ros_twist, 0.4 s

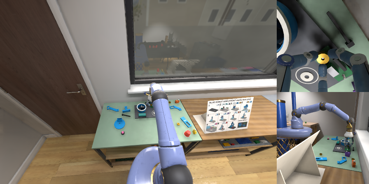R 675 -48 847, 0 0 -100, 30 -95 0, 24, tips 0 -19 144, 20 8 146, -17 9 145. Base. Camera 24 145 1623, 74 -6 -66, -8 -100 0

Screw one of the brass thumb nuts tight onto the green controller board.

twist: {linear: {x: 0.000, y: 0.001, z: 0.017}, angular: {x: 0.00, y: 0.00, z: 0.46}}
gripper: {position: 0.024}
thumb: {thumb_x: 0.000, thumb_y: -0.004, thumb_z: 0.004}
index: {index_x: 0.001, index_y: 0.003, index_z: 0.003}
middle: {middle_x: -0.005, middle_y: 0.004, middle_z: 0.005}
cmd_vel: {linear: {x: 0.000, y: 0.000}, angular: {z: 0.000}}
